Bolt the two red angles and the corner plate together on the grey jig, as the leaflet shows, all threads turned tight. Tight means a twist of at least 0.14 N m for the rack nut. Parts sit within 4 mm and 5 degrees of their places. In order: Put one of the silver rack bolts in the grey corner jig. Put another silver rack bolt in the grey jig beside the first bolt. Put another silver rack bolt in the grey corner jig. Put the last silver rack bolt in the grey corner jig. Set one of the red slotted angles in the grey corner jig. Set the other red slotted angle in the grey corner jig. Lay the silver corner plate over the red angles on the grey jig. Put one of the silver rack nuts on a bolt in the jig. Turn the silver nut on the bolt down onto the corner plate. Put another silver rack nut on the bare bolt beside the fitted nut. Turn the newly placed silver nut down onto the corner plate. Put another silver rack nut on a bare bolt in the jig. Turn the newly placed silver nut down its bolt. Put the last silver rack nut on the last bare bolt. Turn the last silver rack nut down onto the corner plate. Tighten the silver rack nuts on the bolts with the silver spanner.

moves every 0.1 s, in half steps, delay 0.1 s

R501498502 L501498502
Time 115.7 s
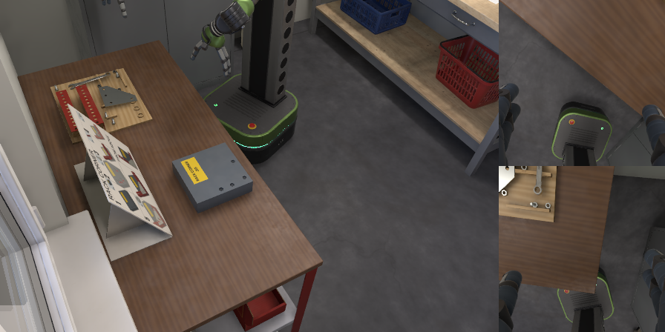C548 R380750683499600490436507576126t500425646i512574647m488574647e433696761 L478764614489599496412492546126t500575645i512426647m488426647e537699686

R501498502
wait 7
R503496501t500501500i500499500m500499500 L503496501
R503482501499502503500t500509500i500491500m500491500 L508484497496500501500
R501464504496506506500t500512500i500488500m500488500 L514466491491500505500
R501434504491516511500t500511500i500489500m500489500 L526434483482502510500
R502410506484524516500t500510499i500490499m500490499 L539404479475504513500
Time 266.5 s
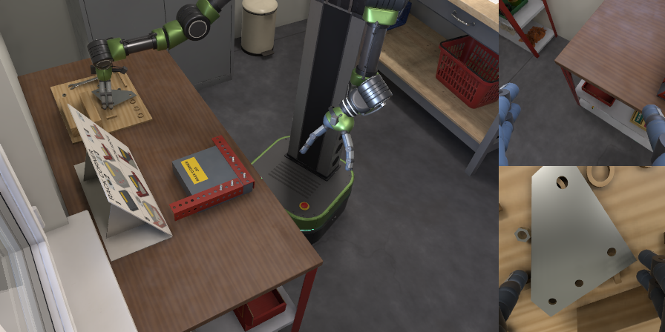C548 R379798605495600491521493403118t500432646i512568647m488567647e464729628 L571753486473577442416511553126t500575645i512426647m488426647e614764574

R503454501
R503460501
hold
hold
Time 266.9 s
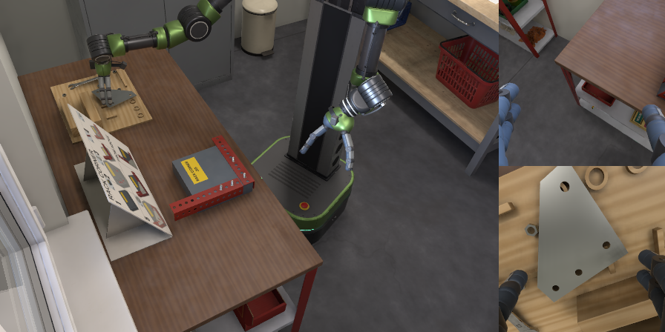C548 R379792605495600492522494403118t500432646i512568647m488567647e464730628 L571753486473577442416511553126t500575645i512426647m488426647e614764574

hold
hold
hold
R506506500502504499500
R511514501503508497500
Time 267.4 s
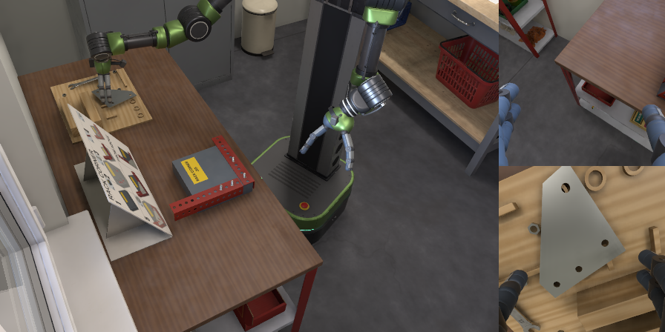C548 R379790605495600492521494403118t500432646i512568647m488567647e464730628 L571753486473577442416511553126t500575645i512426647m488426647e614764574

R516528499505514496500
R516536499505516496500
R515540499505514496500
R510536499
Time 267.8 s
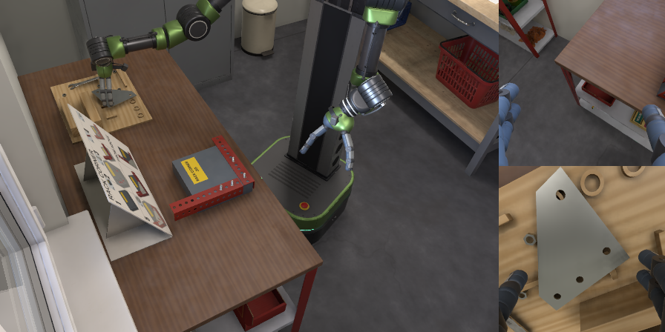C548 R381795605496600495515496401118t500432646i512568647m488567647e464729627 L571753486473577442416511553126t500575645i512426647m488426647e614764574

R506526500
R504516501
hold
R503502501
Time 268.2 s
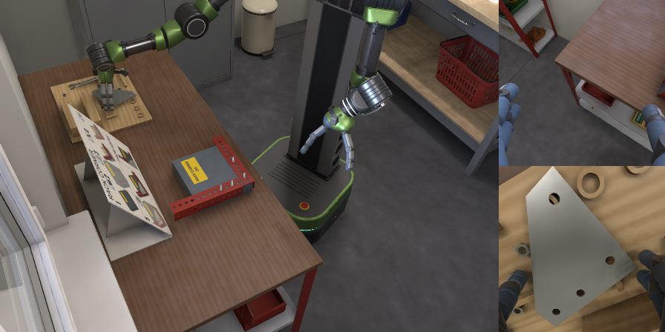C548 R381799605497600496512497401118t500432646i512568647m488567647e462726626 L571753486473577442416511553126t500575645i512426647m488426647e614764574

hold
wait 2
R503500501
R504500501
hold
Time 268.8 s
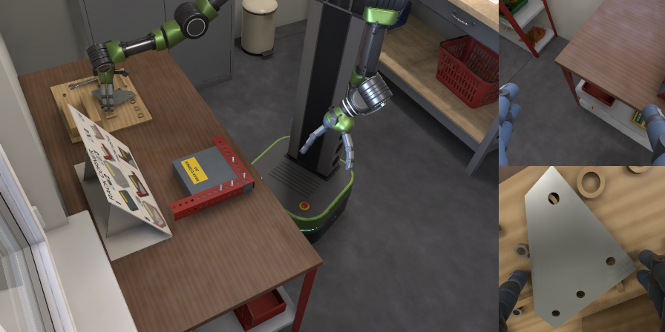C548 R381799604497600496512497401118t500432646i512568647m488567647e462726625 L571753486473577442416511553126t500575645i512426647m488426647e614764574

hold
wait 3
Rt500505500i500495500m500495500
hold
Rt500505500i500495500m500495500
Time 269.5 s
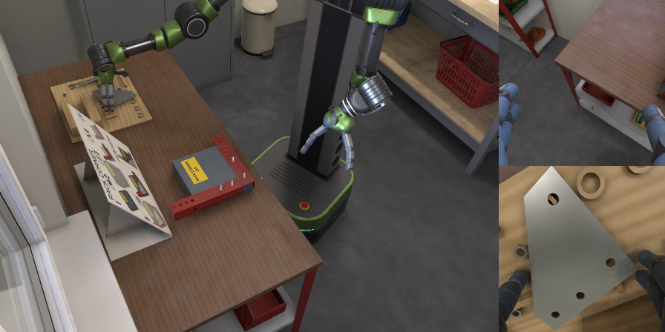C548 R381800604497600496512497401113t500434646i512565647m488564647e462726625 L571753486473577442416511553126t500575645i512426647m488426647e614764574

Rt500505500i500496500m500495500
Rt500505500i500496500m500495500
Rt500505500i500496500m500495500
R503498501t500499500i500495500m500495500
Rt500501500i500499500m500499500
Rt500509501i500495501m500495501
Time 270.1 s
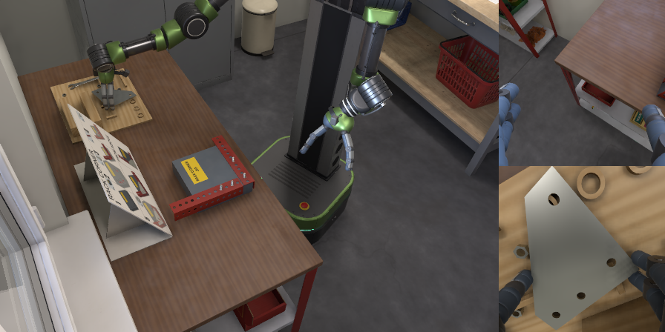C548 R381800604497600496512497401102t500438645i512559647m488557646e462726625 L571753486473577442416511553126t500575645i512426647m488426647e614764574

Rt500518501i500490501m500490501
Rt500522501i500485501m500486501
R503498501t500520501
Rt500520501i500482501m500485501
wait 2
R503494501
R503490501
R503482501
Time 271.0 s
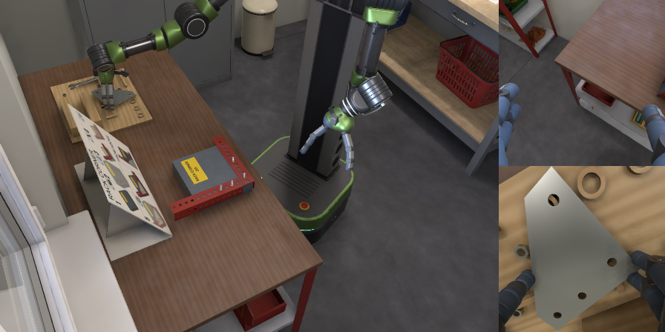C548 R381800605497600496512497401097t500442645i512559647m488555647e462726625 L571753486473577442416511553126t500575645i512426647m488426647e614764574

R503476501
R503478501
hold
R503490501
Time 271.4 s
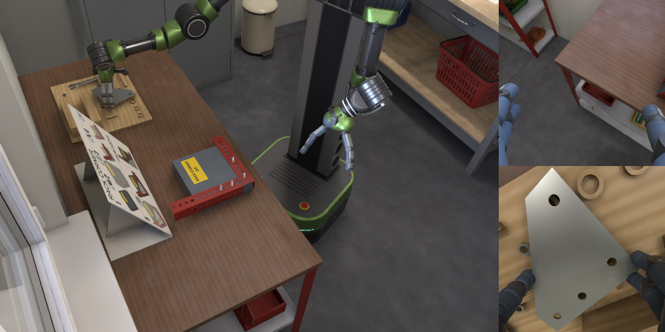C548 R381797605497600496512497401097t500442645i512559647m488555647e463727626 L571753486473577442416511553126t500575645i512426647m488426647e614764574

hold
hold
hold
R504478501
R508460499500498500500
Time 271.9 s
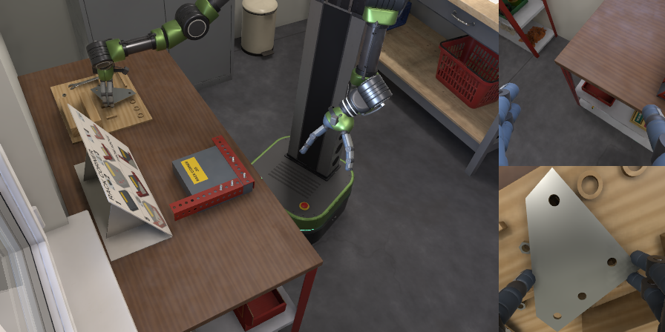C548 R381797605497600496512497401097t500442645i512559647m488555647e463727626 L571753486473577442416511553126t500575645i512426647m488426647e614764574

R524432496499492504500
R546412493497488511500
R580412488496484520500
R613426484492482528500
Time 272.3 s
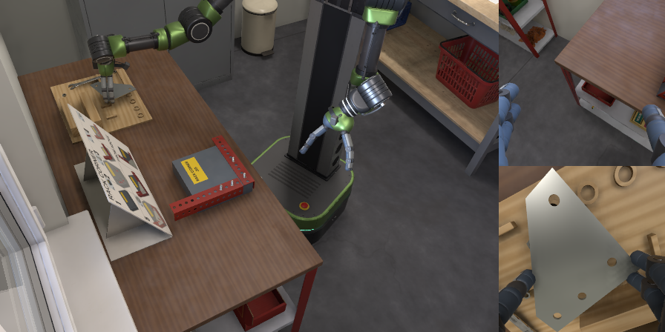C548 R383789604495600496515497401097t500442645i512559647m488555647e467732627 L570753486473577442416511553126t500575645i512426647m488426647e614764574

R637448480490478535500
R649468478488476540500
R653482479487474542500
R653490479485474543500
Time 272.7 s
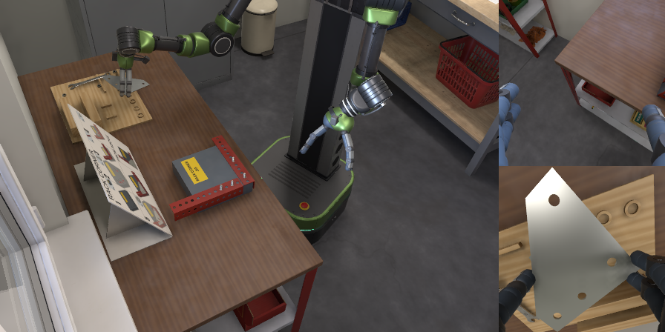C548 R401780601480597490526496404097t500442645i512559647m488555647e488750632 L571753486473577442416511553126t500575645i512426647m488426647e614764574

R653492479484472541500
R655494478483470539500
R656496474484468535500
R656498469486466528500
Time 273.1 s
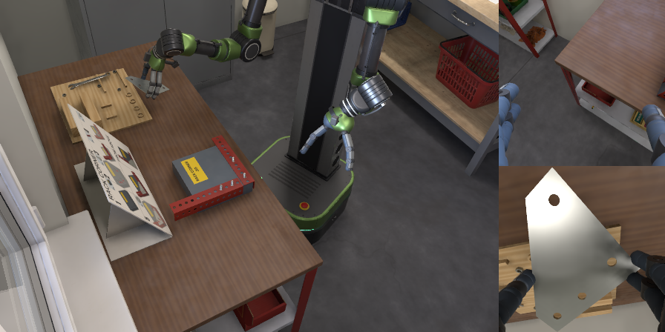C548 R423780597461590478541495409097t500442645i512559647m488555647e514762644 L571753486473577442416511553126t500575645i512426647m488426647e614764574

R653498460489464518500
R648498451492464509500
R642498438495462504500
R636498428496462499500
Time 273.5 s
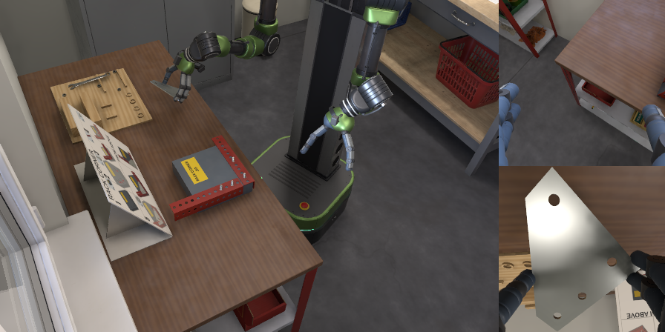C548 R446779591455583465557496418097t500442645i512559647m488555647e531765658 L571753486473577442416511553126t500575645i512426647m488426647e614764574

R628498416497460499500
R620498405499460496500
R612498393499460496500
R603498384501460496500
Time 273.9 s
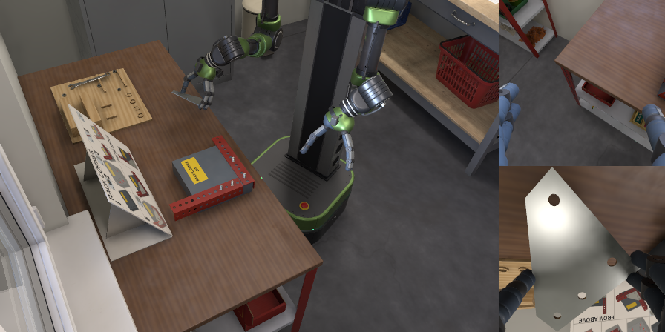C548 R466779580463582456572495431097t500442645i512559647m488555647e534765664 L571753486473577442416511553126t500575645i512426647m488426647e614764574

R591498373504462494500
R582498365512462492500
R569496359522464489500
R560494358532466487500
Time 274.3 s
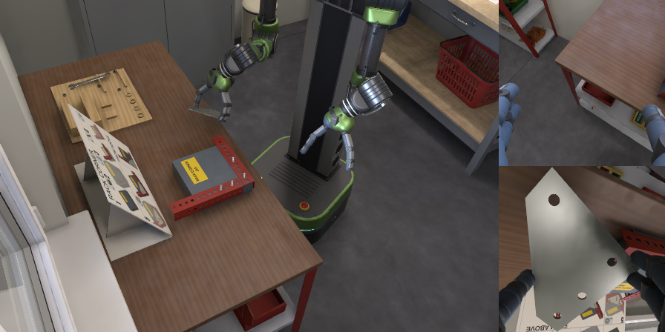C548 R480779564472583451583495444097t500442645i512559647m488555647e531765656 L571753486473577442416511553126t500575645i512426647m488426647e614764574

R551494361537470486500
R544492365544472486500
R539492369546474485500
R537492370546474487500
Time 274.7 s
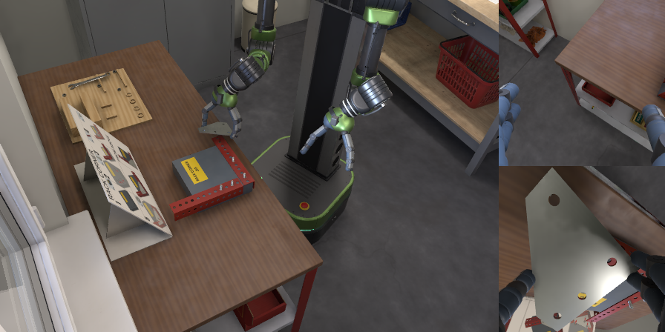C548 R490780540487592464592497460097t500442645i512559647m488555647e527761632 L571753486473577442416511553126t500575645i512426647m488426647e614764574

R538494367546474487500
R539494363544476487500
R540496365541478489500
R538500372533480491500
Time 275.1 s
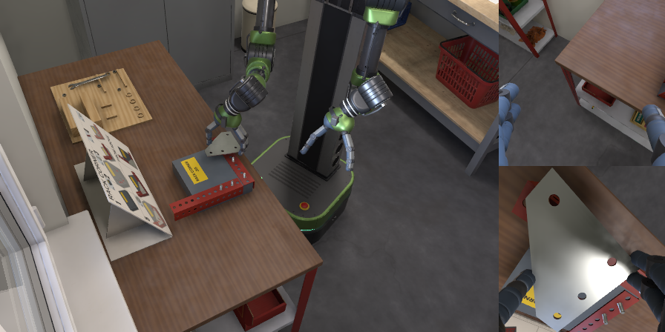C548 R496780520497599487596499472097t500442645i512559647m488555647e525748605 L571753486473577442416511553126t500575645i512426647m488426647e614764574

R532506386525484494500
R527514411515488495500
R520518439508490497500
hold
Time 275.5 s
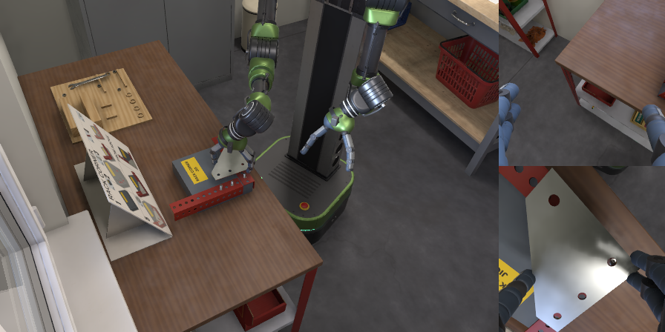C548 R501781501501600504598499481097t500442645i512559647m488555647e525727583 L571753486473577442416511553126t500575645i512426647m488426647e614764574

R504508488
hold
hold
hold
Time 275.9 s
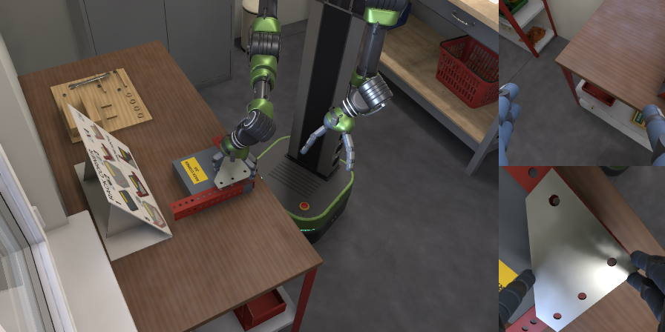C548 R503783497502600505599499484097t500442645i512559647m488555647e525720578 L571753486473577442416511553126t500575645i512426647m488426647e614764574

hold
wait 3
R498496507
hold
hold
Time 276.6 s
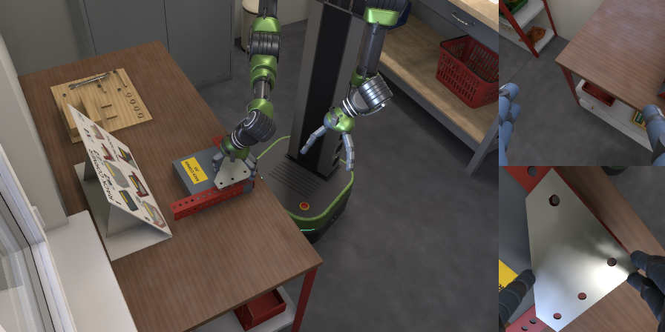C548 R503783497502600505599499484097t500442645i512559647m488555647e525720578 L571753486473577442416511553126t500575645i512426647m488426647e614764574

hold
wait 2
R501502504
R501506504500502500500
R501510504
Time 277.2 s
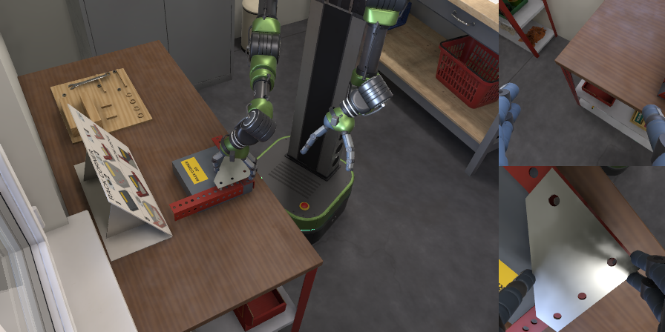C548 R503783497502600505599499484097t500442645i512559647m488555647e525721578 L571753486473577442416511553126t500575645i512426647m488426647e614764574

R501508504
R499508504
hold
R499504503
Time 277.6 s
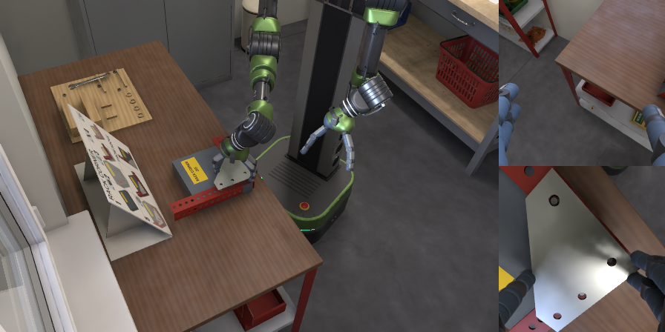C548 R503785497502600505599499483097t500442645i512559647m488555647e525720578 L571753486473577442416511553126t500575645i512426647m488426647e614764574

R499502503
R499504504
R501506504
R501506504t500521501i500482501m500487500
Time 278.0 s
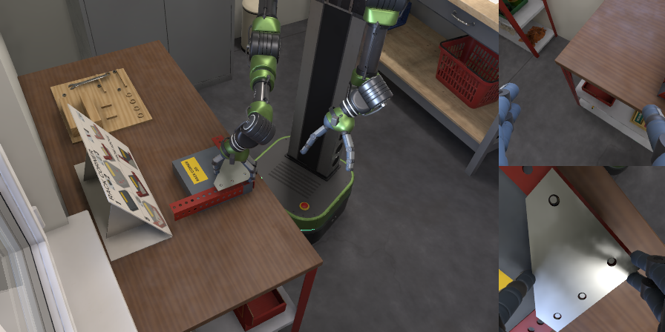C548 R503786497502600505599499483097t500442645i512559647m488555647e525719578 L571753486473577442416511553126t500575645i512426647m488426647e614764574

R501506504
R499504503
R499504504
R499504504
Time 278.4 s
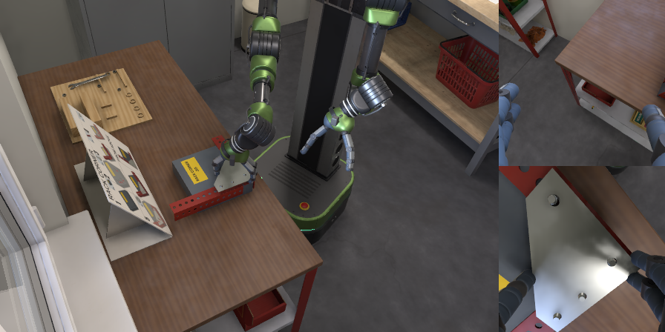C548 R503788497502600505599499483097t500442645i512559647m488555647e525719577 L571753486473577442416511553126t500575645i512426647m488426647e614764574

hold
hold
R499500504
hold
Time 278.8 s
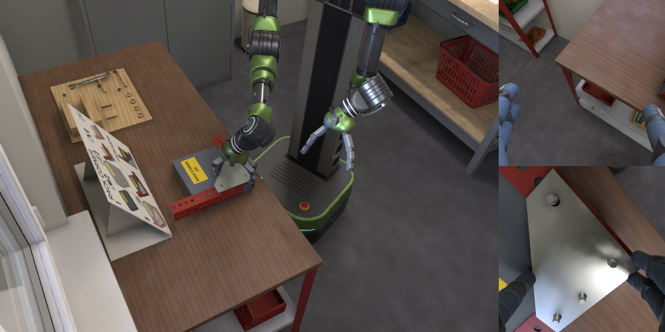C548 R503788497502600505599499483097t500442645i512559646m488555647e525719577 L571753486473577442416511553126t500575645i512426647m488426647e614764574

hold
Rt500518501i500483502m500488501
Rt500508501i500492501m500495500
Rt500499500i500501500m500501500
Rt500498500i500502500m500502500
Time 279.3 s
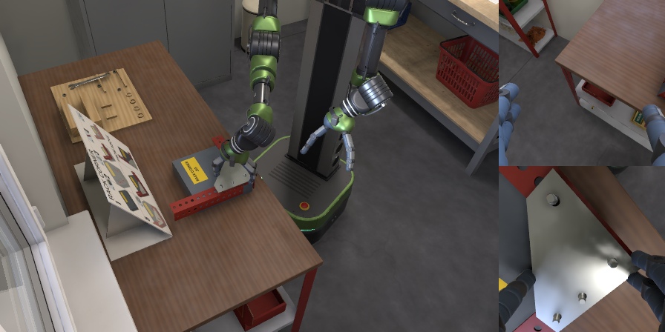C548 R503788497502600505599499483098t500442645i512559647m488556646e525719577 L571753486473577442416511553126t500575645i512426647m488426647e614764574

R501500504t500497500i500503500m500503500
R501500504t500496500i500504500m500504500
Rt500495500i500506500m500507500
Rt500496500i500505500
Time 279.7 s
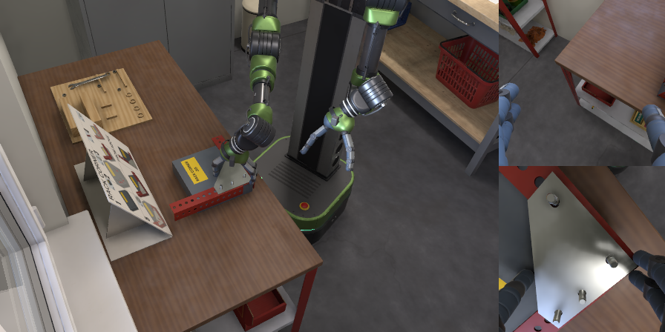C548 R503788497502600505599499483105t500439645i512563646m488559646e525719577 L571753486473577442416511553126t500575645i512426647m488426647e614764574

Rt500497500i500502500m500503500
Rt500498500i500498500
Ri500497500
R499492504
R499484504
R499470504
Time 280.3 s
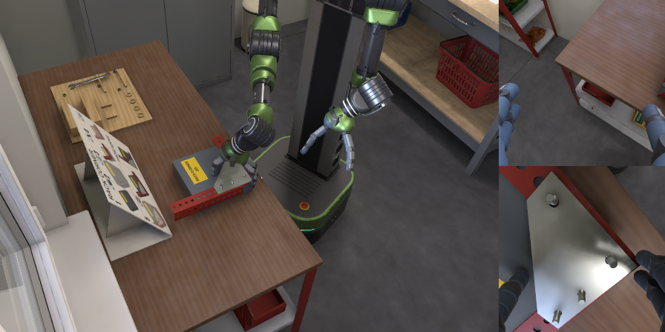C548 R503789497502600505599499483113t500434645i512564646m488564646e525719577 L571753486473577442416511553126t500575645i512426647m488426647e614764574

R499456504t500501500
R499452504
R499456504
R501468504
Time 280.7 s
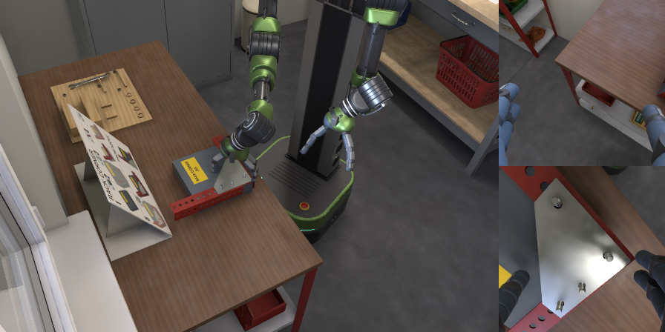C548 R503784497502600505599499483112t500434645i512564646m488564646e525720578 L571753486473577442416511553126t500575645i512426647m488426647e614764574

hold
hold
hold
hold
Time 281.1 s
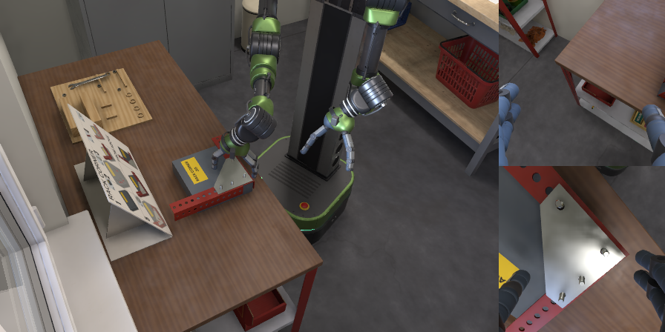C548 R503780497502600505599499483112t500435645i512564646m488564646e525721578 L571753486473577442416511553126t500575645i512426647m488426647e614764574

hold
Ri500501500m500501500
Rt500497501i500504501m500504501
Rt500493500i500507500m500507500
Rt500492500i500508500m500508500
Rt500494500m500506500
hold
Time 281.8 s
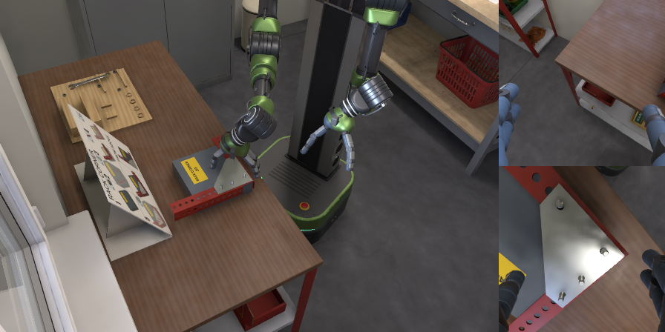C548 R503780497502600505599499483126t500427645i512573647m488572647e525720578 L571753486473577442416511553126t500575645i512426647m488426647e614764574

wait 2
R491490511496500501500t500501500i500498500m500498500
R478482522494498502500t500510500i500490500m500490500
R453480543485498507500t500512500i500488500m500488500
R428480564477498512500t500511499i500489499m500490499
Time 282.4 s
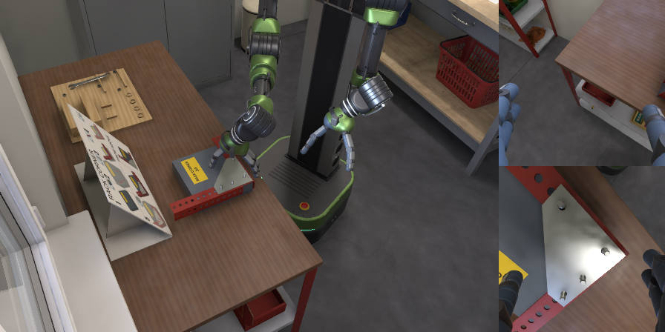C548 R502779498501600504599499483125t500428646i512570647m488570647e525723580 L571753486473577442416511553126t500575645i512426647m488426647e614764574

R411486582468498517500t500510499i500489499m500490499
R404490591461498521500t500511500i500488500m500489500
R400494594459498524500t500512500i500487500m500488500
R399496597458496526500t500512500i500487498m500488500
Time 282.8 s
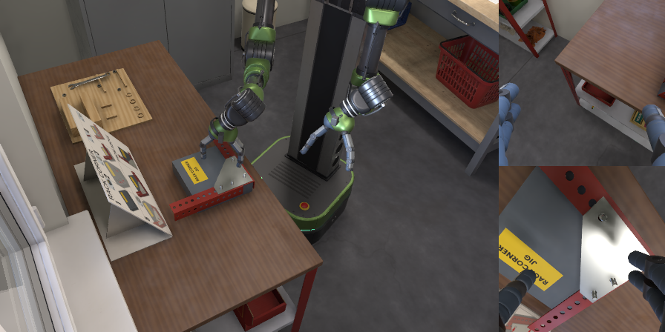C548 R490777507495599490599504484095t500443645i512555646m488556647e522740594 L571753486473577442416511553126t500575645i512426647m488426647e614764574

R395498598463496527500t500512495i500488493m500488495
R392498599469496527500t500512490i500487486m500488490
R390498600478498524500t500513485i500488487m500487485
R389500598487498523500t500511488i500489491m500489488
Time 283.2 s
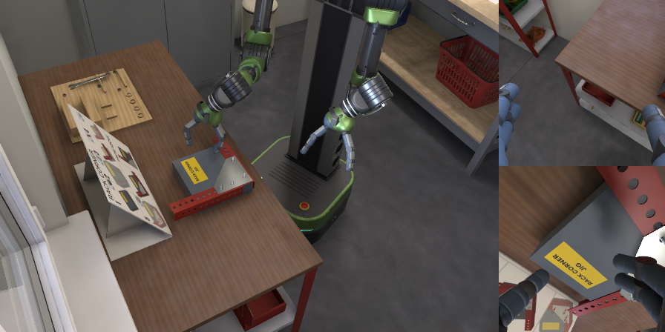C548 R474776521482594469598513485062t500459641i512537639m488540642e521754615 L571753486473577442416511553126t500575645i512426647m488426647e614764574

R388500596492500521500t500511493i500489496m500490493
R388500596497500522500t500510498i500491499m500490498
R388500596497500522500t500513500i500489500m500488500
R389502598496500520500t500508500i500495500m500490500
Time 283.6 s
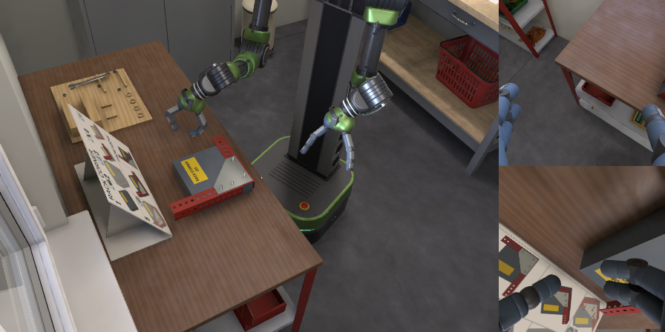C548 R459776533474589464596522484038t500471630i512526631m488528631e519759628 L571753486473577442416511553126t500575645i512426647m488426647e614764574

R392506595492500520500t500505500i500495500m500495500
R397512591491498518500t500502499i500498499m500499499
R419518573492498513500t500505498i500496499m500498499
R442522553493498511500t500502499i500499500m500499500
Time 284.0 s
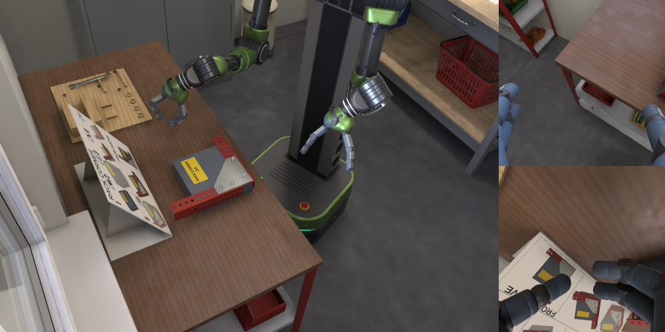C548 R440777548464585461593532484019t500481630i512518631m488518630e519762638 L571753486473577442416511553126t500575645i512426647m488426647e614764574

R468516530496500506500t500504498i500497499m500497499
Rt500499501i500500501m500499501
hold
hold
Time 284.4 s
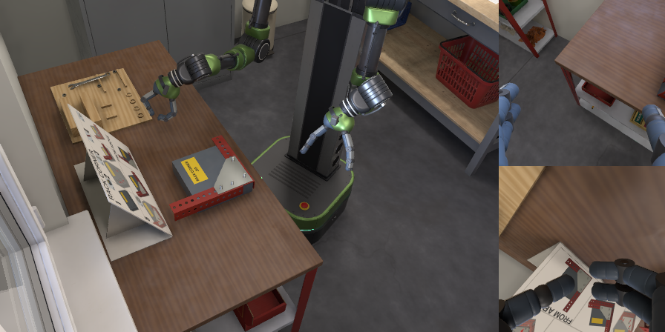C548 R432780555461582458592536484013t500485628i512515630m488516630e520763643 L571753486473577442416511553126t500575645i512426647m488426647e614764574

hold
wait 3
R502500499
hold
hold
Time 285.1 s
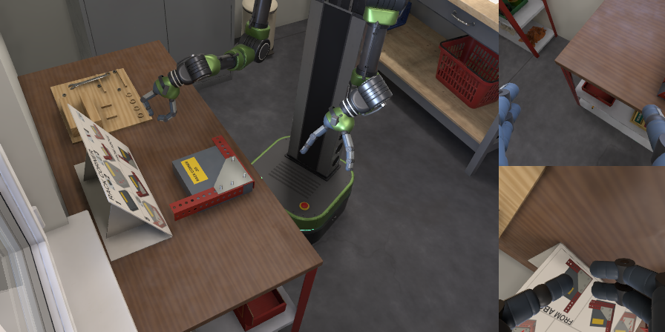C548 R432780555461582458592536483015t500483629i512516631m488516631e520763643 L571753486473577442416511553126t500575645i512426647m488426647e614764574

hold
hold
B503497500
B512489500
B524478500
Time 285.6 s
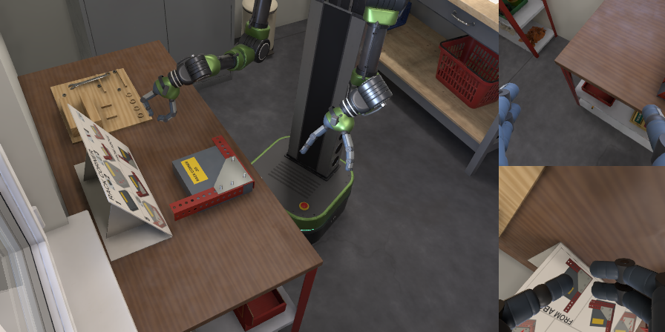C548 R432780554460582458592536483015t500483629i512516631m488516631e519763642 L570753486473577442416511553126t500575645i512426647m488426647e613764574

B534469500
B539465499
B537467499
B528475499
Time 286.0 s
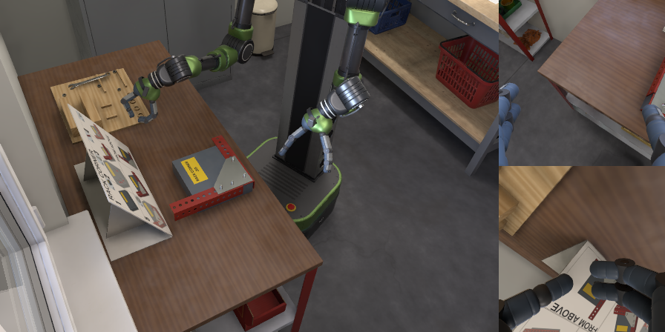C548 R416780552461582458592536483015t500483629i512516631m488516631e503763640 L554753484473577442416511553126t500575645i512426647m488426647e597764571

B514487500
hold
hold
hold
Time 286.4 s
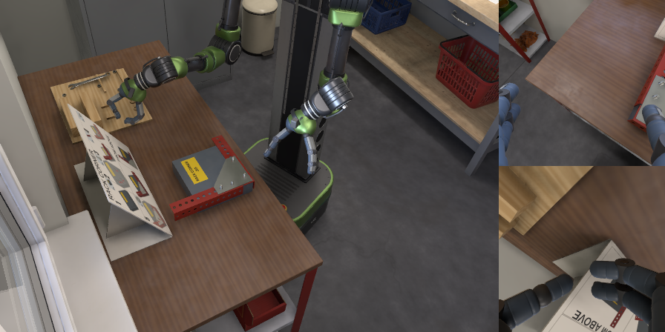C548 R404781551461582458592535483015t500483629i512516631m488516631e493763639 L543753482473577442416511553126t500575645i512426647m488426647e587764570

hold
hold
hold
hold
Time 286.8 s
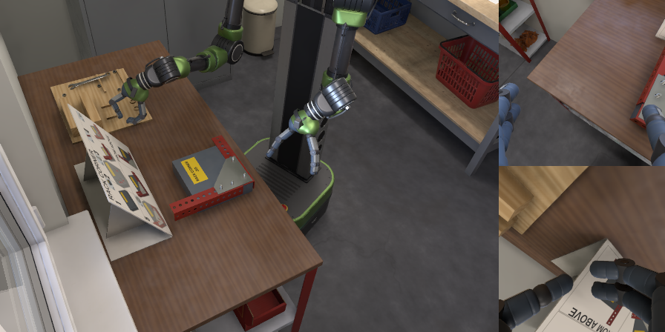C548 R406781551461582459592536483015t500483629i512516631m488516631e494763639 L544753482473577442416511553126t500575645i512426647m488426647e588764570

hold
hold
hold
hold
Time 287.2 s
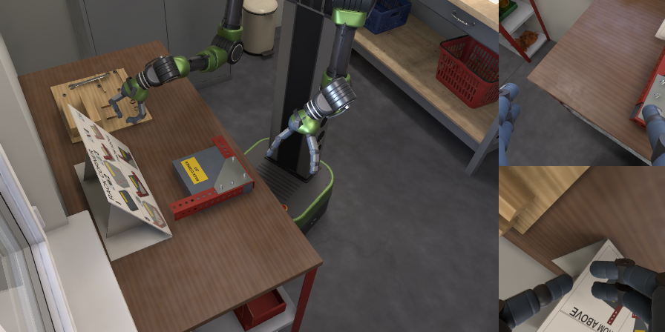C548 R406780551461582458592536483015t500483629i512516631m488516631e494763639 L545752482473577442416511553126t500575645i512426647m488426647e587764570

hold
hold
R491490511502500499500
R478480522503500497500
